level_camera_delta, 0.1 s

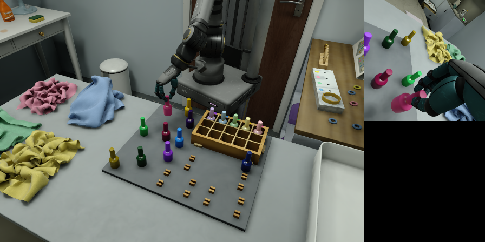R -46 509 746, 0 100 0, -91 0 -42, 7, tips 13 28 104, 20 47 105, 5 49 105. Base. Camera 1439, 1 64 77, 100 -1 0

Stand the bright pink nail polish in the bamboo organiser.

R564489478500500500493t501512496i499494498m500494497 B500500500
